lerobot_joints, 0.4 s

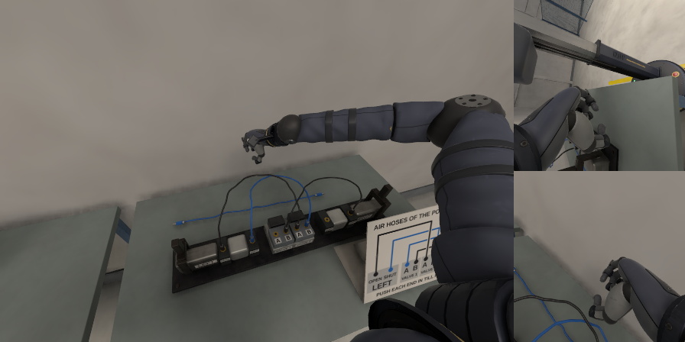R joints 100 45 -113 102 56 -35 63, 620 -137 309, 13 18 -97, 94 30 18, 16, tips 17 25 106, 17 69 108, 6 44 75, -10 40 66, -22 40 59. L joints -8 103 -49 123 -39 42 12, 210 315 159, 30 -36 -88, 73 68 -3, 16, tips 17 -25 106, 17 -69 108, 6 -44 74, -10 -40 66, -21 -39 60. Torso joints 882. Base. Camera 129 -22 745, 68 -19 -71, -27 -96 0
{"right_j1.pos": 100.3, "right_j2.pos": 45.4, "right_j3.pos": -113.3, "right_j4.pos": 101.9, "right_j5.pos": 55.7, "right_j6.pos": -34.9, "right_j7.pos": 63.1, "right_grip.pos": 17, "right_thumb_x.pos": 17.0, "right_thumb_y.pos": 25.3, "right_thumb_z.pos": 106.3, "right_index_x.pos": 17.1, "right_index_y.pos": 68.7, "right_index_z.pos": 108.0, "right_middle_x.pos": 6.1, "right_middle_y.pos": 43.6, "right_middle_z.pos": 74.5, "right_ring_x.pos": -9.6, "right_ring_y.pos": 39.9, "right_ring_z.pos": 65.9, "right_little_x.pos": -21.7, "right_little_y.pos": 39.5, "right_little_z.pos": 59.1, "left_j1.pos": -7.7, "left_j2.pos": 103.4, "left_j3.pos": -49.1, "left_j4.pos": 123.4, "left_j5.pos": -39.2, "left_j6.pos": 42.2, "left_j7.pos": 12.0, "left_grip.pos": 17, "left_thumb_x.pos": 17.1, "left_thumb_y.pos": -25.0, "left_thumb_z.pos": 106.3, "left_index_x.pos": 17.0, "left_index_y.pos": -68.6, "left_index_z.pos": 107.8, "left_middle_x.pos": 6.5, "left_middle_y.pos": -43.6, "left_middle_z.pos": 74.0, "left_ring_x.pos": -10.1, "left_ring_y.pos": -40.1, "left_ring_z.pos": 66.2, "left_little_x.pos": -21.2, "left_little_y.pos": -38.9, "left_little_z.pos": 59.8, "t1.pos": 881.7, "forward.pos": 0.0, "left.pos": 0.0, "turn_left.pos": 0.0}

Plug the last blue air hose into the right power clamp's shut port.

{"right_j1.pos": 100.3, "right_j2.pos": 45.5, "right_j3.pos": -113.3, "right_j4.pos": 102.0, "right_j5.pos": 55.6, "right_j6.pos": -34.9, "right_j7.pos": 63.2, "right_grip.pos": 17, "right_thumb_x.pos": 17.0, "right_thumb_y.pos": 25.6, "right_thumb_z.pos": 105.8, "right_index_x.pos": 17.1, "right_index_y.pos": 68.6, "right_index_z.pos": 108.0, "right_middle_x.pos": 6.5, "right_middle_y.pos": 43.1, "right_middle_z.pos": 74.0, "right_ring_x.pos": -9.6, "right_ring_y.pos": 39.8, "right_ring_z.pos": 65.9, "right_little_x.pos": -21.6, "right_little_y.pos": 39.5, "right_little_z.pos": 59.2, "left_j1.pos": -7.7, "left_j2.pos": 103.4, "left_j3.pos": -49.0, "left_j4.pos": 123.5, "left_j5.pos": -39.3, "left_j6.pos": 42.1, "left_j7.pos": 12.1, "left_grip.pos": 17, "left_thumb_x.pos": 17.1, "left_thumb_y.pos": -25.0, "left_thumb_z.pos": 106.3, "left_index_x.pos": 17.0, "left_index_y.pos": -69.0, "left_index_z.pos": 108.2, "left_middle_x.pos": 5.8, "left_middle_y.pos": -43.4, "left_middle_z.pos": 73.3, "left_ring_x.pos": -9.9, "left_ring_y.pos": -39.7, "left_ring_z.pos": 65.7, "left_little_x.pos": -20.9, "left_little_y.pos": -38.8, "left_little_z.pos": 59.8, "t1.pos": 881.7, "forward.pos": 24.2, "left.pos": 2.9, "turn_left.pos": 13.7}
